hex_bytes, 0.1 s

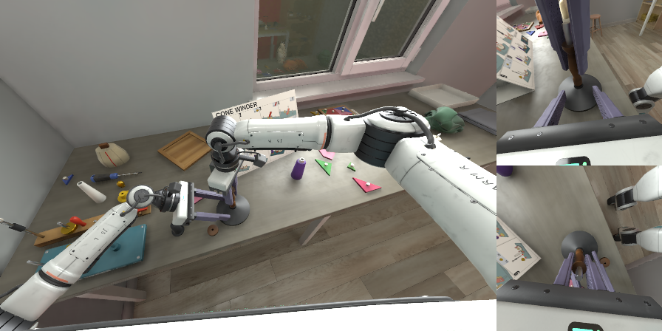R -56 479 284, -1 100 1, -33 1 -94, 27. L -86 542 277, 80 58 18, 22 0 -98, 67. Base. Camera 1352, 0 75 66, 100 0 0

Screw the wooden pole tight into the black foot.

7FE7FA800800800800FF18008008008008008007A4800800800
